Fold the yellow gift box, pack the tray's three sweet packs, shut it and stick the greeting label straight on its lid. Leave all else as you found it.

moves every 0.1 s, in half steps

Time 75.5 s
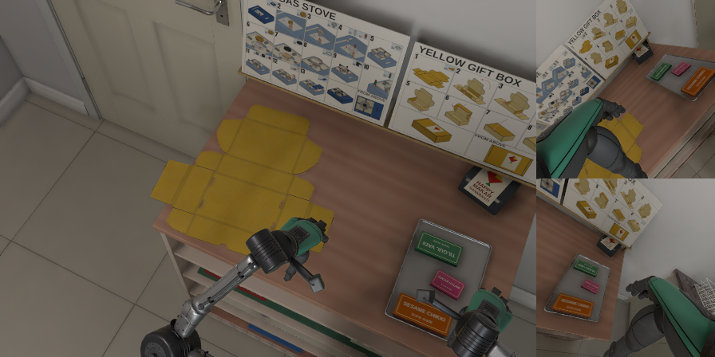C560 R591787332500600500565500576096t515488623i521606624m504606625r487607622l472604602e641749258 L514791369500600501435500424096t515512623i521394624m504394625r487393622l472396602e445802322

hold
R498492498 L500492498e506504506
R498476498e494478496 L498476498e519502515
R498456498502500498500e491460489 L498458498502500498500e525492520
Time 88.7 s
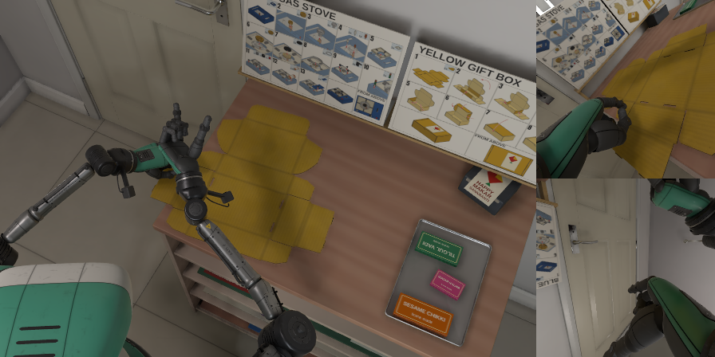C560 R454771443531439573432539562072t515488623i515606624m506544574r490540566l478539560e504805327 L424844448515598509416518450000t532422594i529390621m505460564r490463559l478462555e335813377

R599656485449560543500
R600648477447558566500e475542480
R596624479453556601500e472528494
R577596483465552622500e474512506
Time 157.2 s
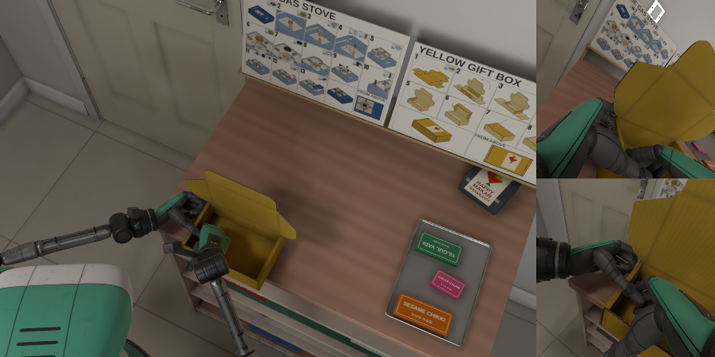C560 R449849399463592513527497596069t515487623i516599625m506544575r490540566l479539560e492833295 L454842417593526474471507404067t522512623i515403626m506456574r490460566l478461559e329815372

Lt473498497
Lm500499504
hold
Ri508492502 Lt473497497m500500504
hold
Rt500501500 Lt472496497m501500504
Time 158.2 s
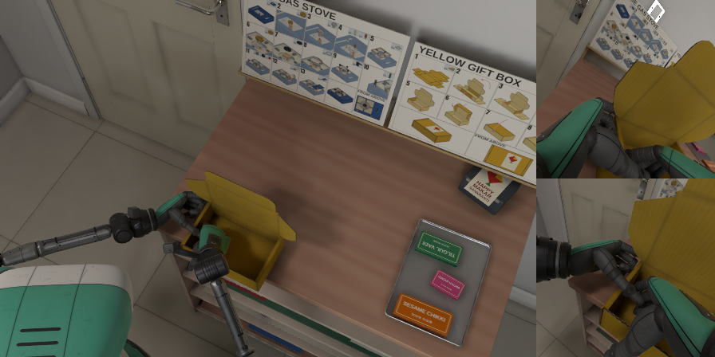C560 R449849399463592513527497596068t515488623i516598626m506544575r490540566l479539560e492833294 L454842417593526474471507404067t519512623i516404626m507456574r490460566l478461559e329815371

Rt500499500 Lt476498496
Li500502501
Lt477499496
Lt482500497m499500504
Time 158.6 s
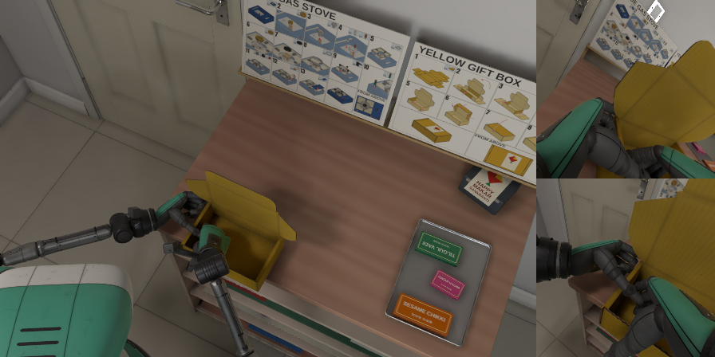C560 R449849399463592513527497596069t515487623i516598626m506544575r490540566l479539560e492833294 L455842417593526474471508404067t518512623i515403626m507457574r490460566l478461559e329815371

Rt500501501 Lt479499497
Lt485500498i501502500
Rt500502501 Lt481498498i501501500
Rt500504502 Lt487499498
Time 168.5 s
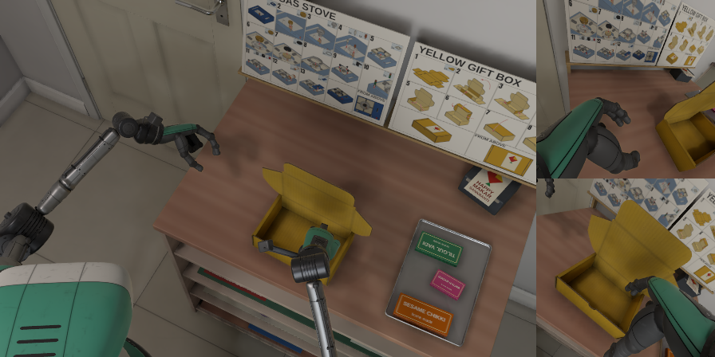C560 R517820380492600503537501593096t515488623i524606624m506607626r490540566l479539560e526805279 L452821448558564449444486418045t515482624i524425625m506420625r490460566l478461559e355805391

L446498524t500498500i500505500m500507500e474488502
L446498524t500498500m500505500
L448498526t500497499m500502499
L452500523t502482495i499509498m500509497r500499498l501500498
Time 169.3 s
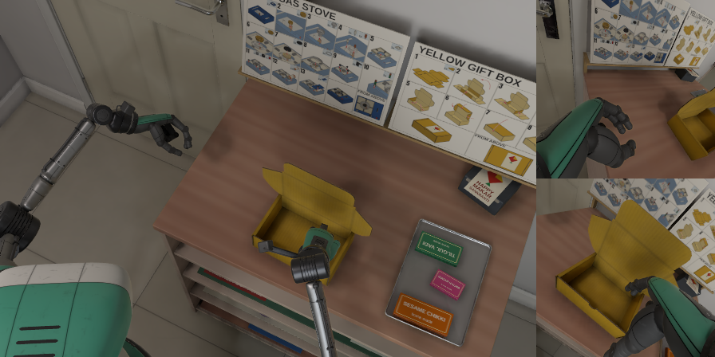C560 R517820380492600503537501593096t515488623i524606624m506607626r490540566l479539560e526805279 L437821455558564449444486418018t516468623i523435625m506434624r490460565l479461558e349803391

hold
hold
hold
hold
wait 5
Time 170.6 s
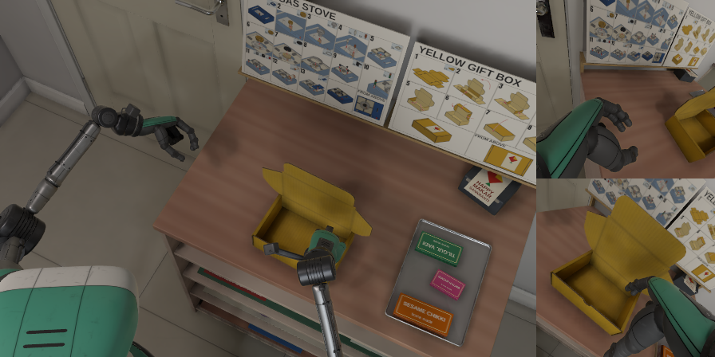C560 R522819378492600502536501593096t515488623i524606624m506607626r490540566l479539560e530805277 L442821452559563449444486418032t515477624i524429625m506430626r490460566l479461559e353803389

R508502495500500502500 B501450502
B501445501
B501446501
B501453502
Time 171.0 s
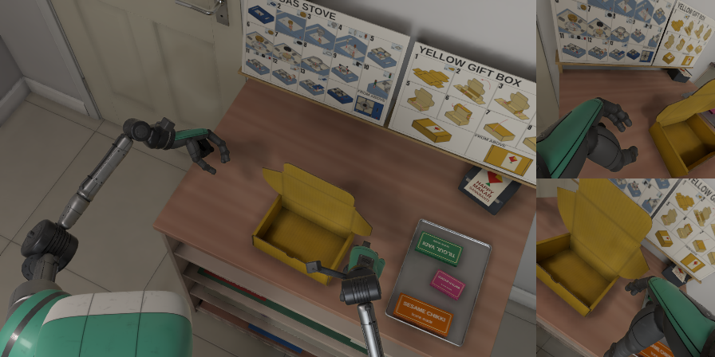C560 R543820368491600502536501593096t515488623i524606624m506607626r490540566l479539560e550805268 L463820442558564450445486418032t515477624i524429625m506430626r490460566l479461559e372803379

B501463502
B500476501
hold
hold
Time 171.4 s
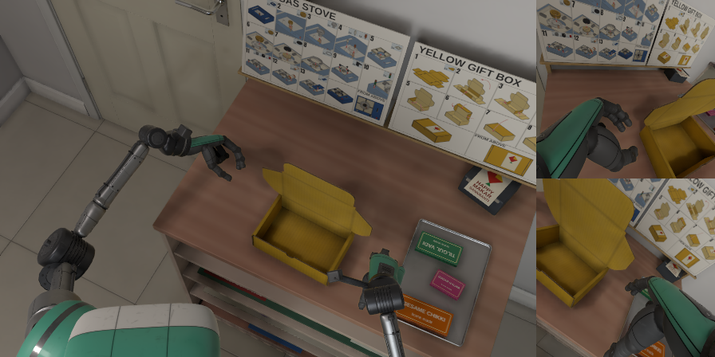C560 R551820364491600502536501593096t515488623i524606624m506607626r490540566l479539560e560805264 L470820438558564450445486418032t515477624i524429625m506430626r490460566l479461559e382803374

hold
hold
hold
hold
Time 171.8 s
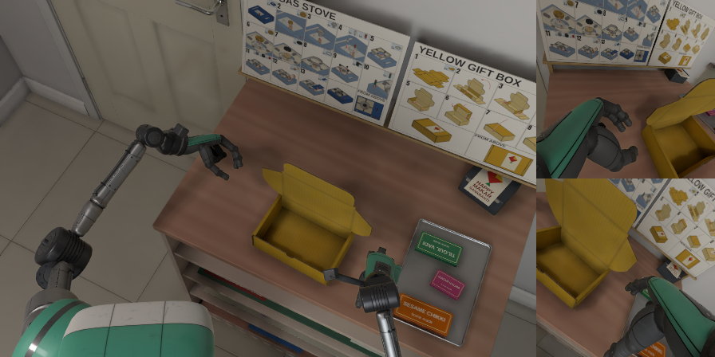C560 R549820365491600502536501593096t515488623i524606624m506607626r490540566l479539560e559805264 L469821439559564450445486418032t515477624i524429625m506430626r490460566l479461559e381803374

hold
hold
hold
hold
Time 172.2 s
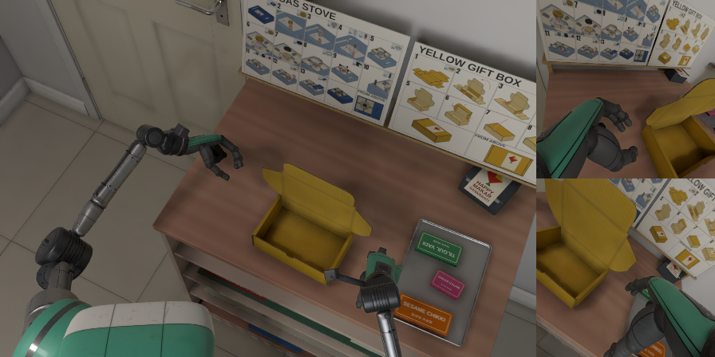C560 R549820365491600502536501593096t515488623i524606624m506607626r490540566l479539560e559805264 L469821439559564450445486418032t515477624i524429625m506430626r490460566l479461559e381803374

hold
R506500500t500503501i500499501m500499500
R538506507500504498500t500510501i500490501m500494499
R575514515498510496500t500515501i500484501m500488499
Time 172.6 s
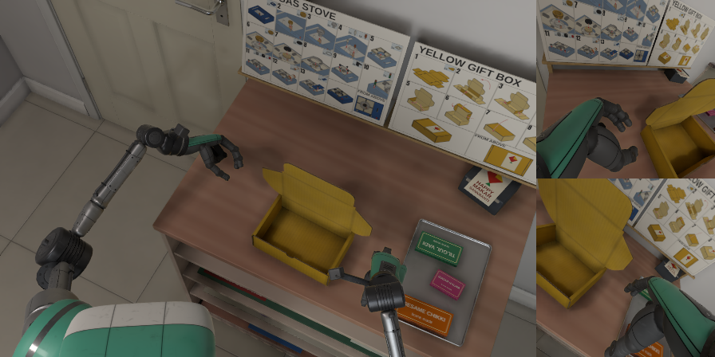C560 R554821366492600502537501593090t515495624i524598625m506602625r490540566l479539560e559805264 L469821439559564450445486418032t515477624i524429625m506430626r490460566l479461559e381803374

R597520519498512496500t500513500i500487500m500488500
R599520519498512496500t500511500i500489500m500487501
R599518517500512496500t500506500i500495500m500487500
R599518517498514494500t500507500i500495500m500489500
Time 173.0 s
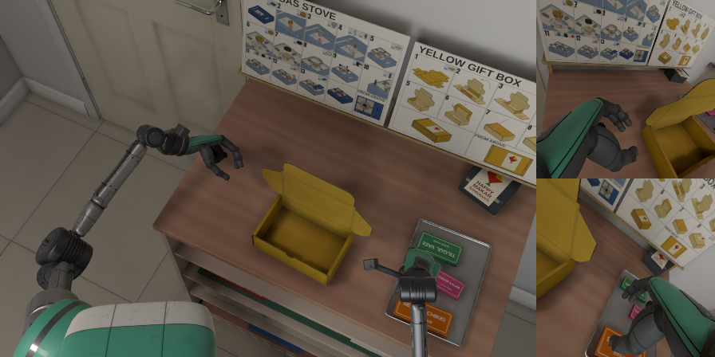C560 R575825370494600501545501589062t515508624i524586625m506585625r490540566l479539560e560804266 L469821439559564450445486418032t515477624i524429625m506430626r490460566l479461559e381803374

R599520519498514494500t500505500i500495500m500495500
R597520519498512494500i500498500m500499500
R597522519500512496500t501518498i499491499m500492498r500500498l500500498
R593528519500512494500t500502500i500498500m500498500r500500499l500501500
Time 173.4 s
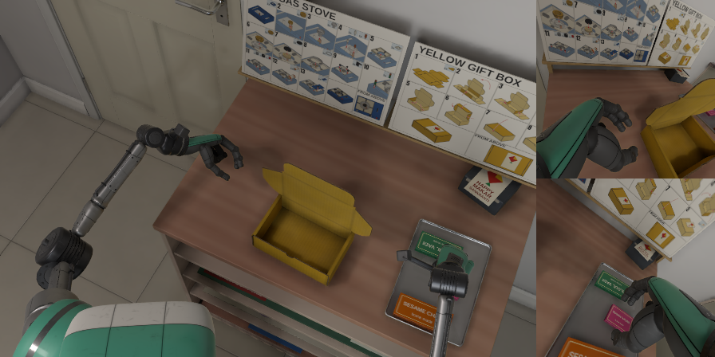C560 R595829373497600500553501585043t515520624i523578625m506578624r490540565l479539559e560803273 L469821439559564450445486418032t515477624i524429625m506430626r490460566l479461559e381803374

R573548515500512494500t500497500r500500501l500500501
R551564510498510494500r500500501l500500501
R526550504
Ri500501500m500501500
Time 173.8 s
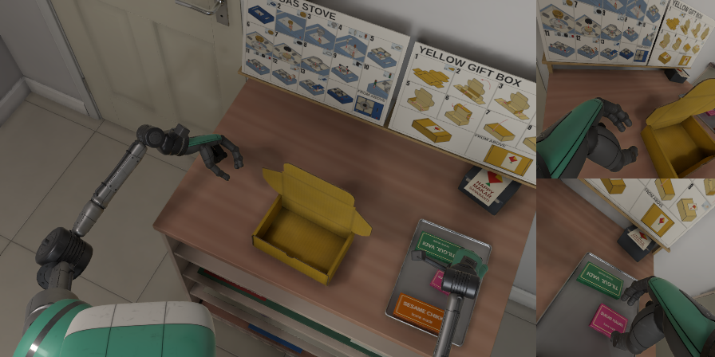C560 R604839375500600500557501582052t515513624i523580625m506580625r490540566l479539560e559804278 L469821439559564450445486418032t515477624i524429625m506430626r490460566l479461559e381803374

hold
hold
R500526494t500498500i500502500m500502500
R503550490500498500500t500497500
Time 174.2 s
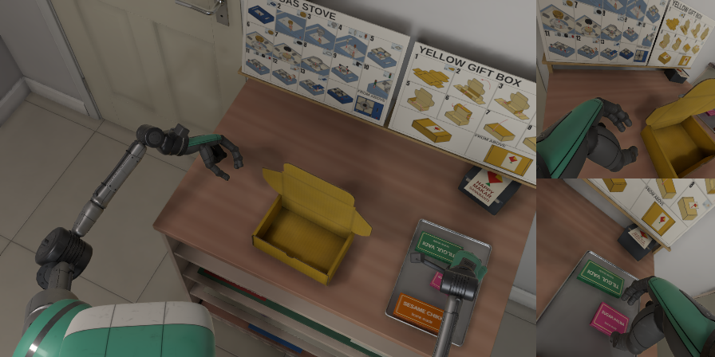C560 R604843375500600500557500582054t515512624i524582625m506582625r490540566l479539560e559804277 L469821439559564450445486418032t515477624i524429625m506430626r490460566l479461559e381803374

R501556492i500502500m500502500
R500540496t500499500
R500526500
R500516500t500504500i500497500m500497500
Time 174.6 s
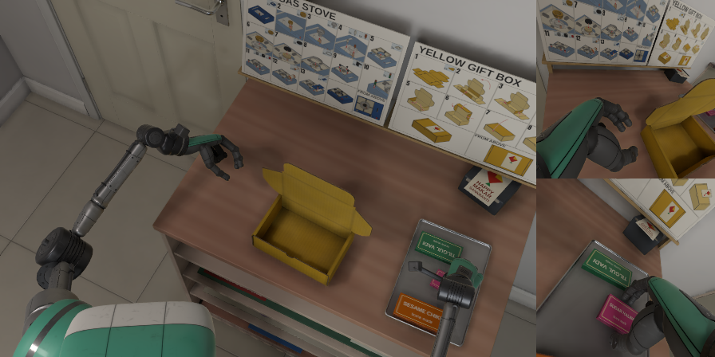C560 R604850374500600500557500582057t515511624i524583625m506583625r490540566l479539560e557807276 L469821439559564450445486418032t515477624i524429625m506430626r490460566l479461559e381803374

Rt500506500i500495500m500495500
R498502500i500495500m500495500
Rt500504500i500495500m500495500
Rt500504500i500495500m500495500
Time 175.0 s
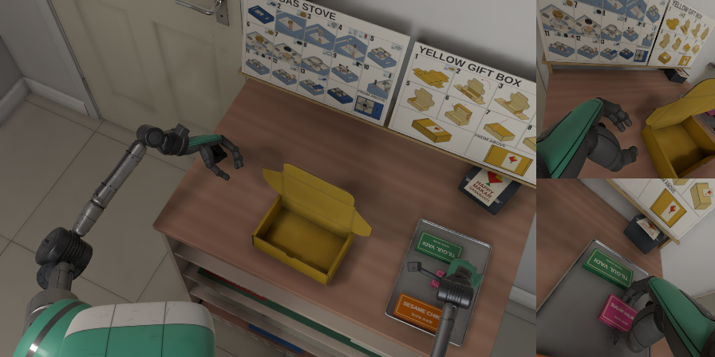C560 R604851374500600500557500582045t515516624i524577625m506577625r490540566l479539560e557807276 L469821439559564450445486418032t515477624i524429625m506430626r490460566l479461559e381803374

R500502498t500504500i500495500m500495500
Rt500499500i500498500m501500500
Rt500504500m500498500r500500499
Rt501509499i500497500m500496499r500500497l500500498
Rt501513498i499495499m500495498l501500497
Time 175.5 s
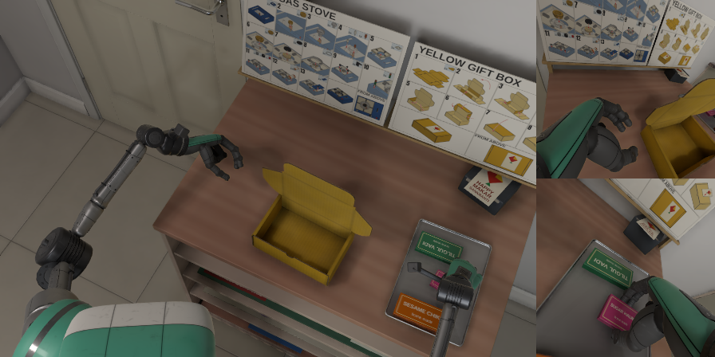C560 R604851374500600500557500582043t515518624i524575626m506575626r490540564l479539558e557807276 L469821439559564450445486418032t515477624i524429625m506430626r490460566l479461559e381803374

Rt501511498m500495498r500500497
R500498500t500512498i499493499m500493498r500500497l501501497
R500482500r500500497
R500458500r500500497l500500498
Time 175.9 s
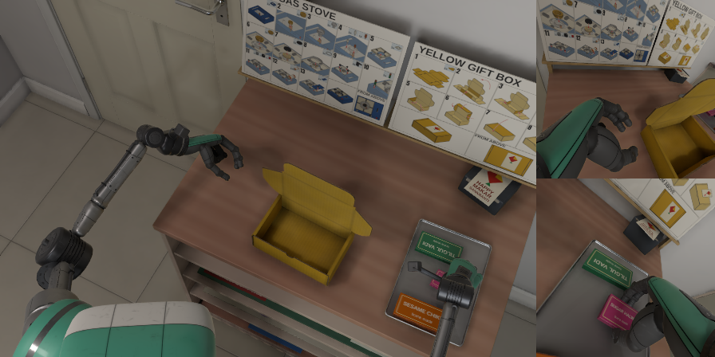C560 R604849374500600500557500582041t515518624i523575625m507575625r490540561l479540555e557807276 L469821439559564450445486418032t515477624i524429625m506430626r490460566l479461559e381803374

R494426500r500500497l500500498
R480410501500498500500
R450424501r500501498l500501498
R418452502500496500500
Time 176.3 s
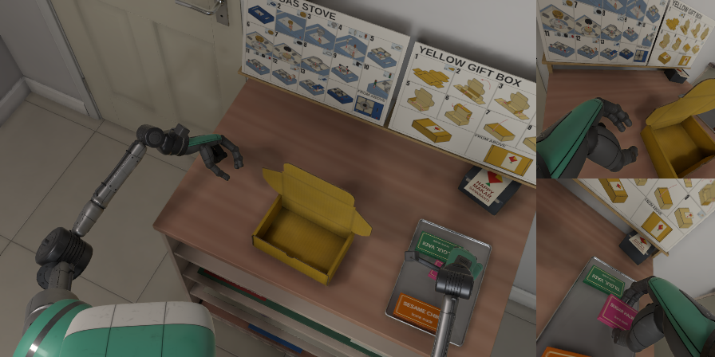C560 R597834374500600500556500583041t515518624i523575625m507575625r490540558l479541553e559804275 L469821439559564450445486418032t515477624i524429625m506430626r490460566l479461559e381803374

R398476501e499506480
R394484503500496502500i500494499r499501499l500501499
R392488500
R392492500500496502500
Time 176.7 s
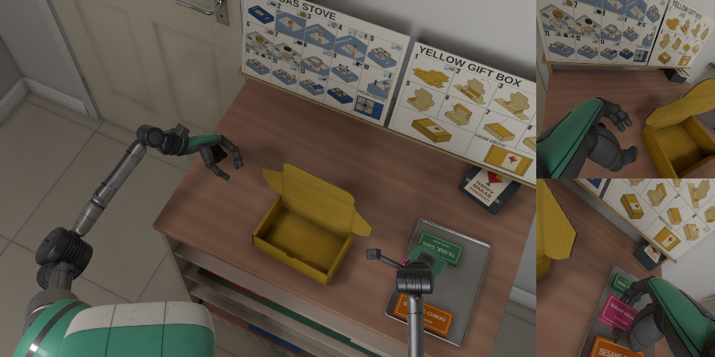C560 R576830374500600500554500584041t515518624i524575625m507575625r490541557l478542552e558806272 L469821439559564450445486418032t515477624i524429625m506430626r490460566l479461559e381803374

R392490502t501512498r500501499l500500499
R391490506
R393490515500496500500
R396492527
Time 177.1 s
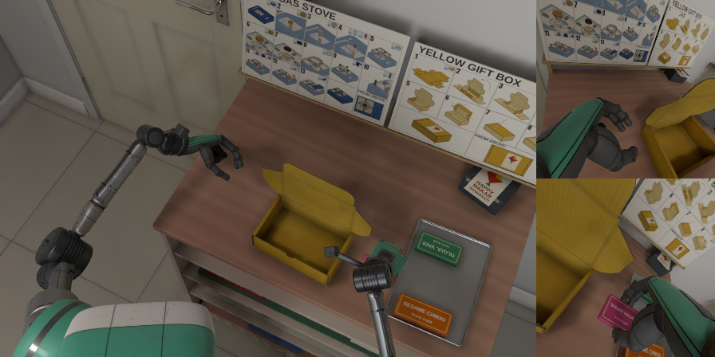C560 R554828376501600501552499585041t515518624i524575625m507575625r490542556l478542551e555810275 L469821439559564450445486418032t515477624i524429625m506430626r490460566l479461559e381803374

R403496539
R406500552498498502500
R410500558
R411500562
